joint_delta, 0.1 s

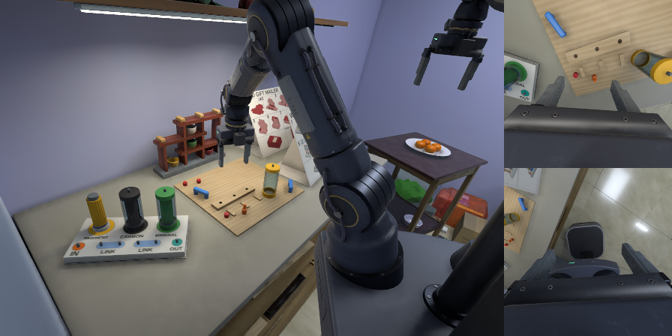R joints -40 26 -10 62 -13 103 29, 441 -64 486, 0 0 -100, 0 -100 0, 110. L joints 51 19 15 98 -26 54 7, 363 497 189, 1 1 -100, 52 -86 0, 76. Torso joints 572. Base. Camera -373 374 603, 86 7 -50, 13 -99 8

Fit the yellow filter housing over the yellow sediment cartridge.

L387526472511478494792500 B500500500
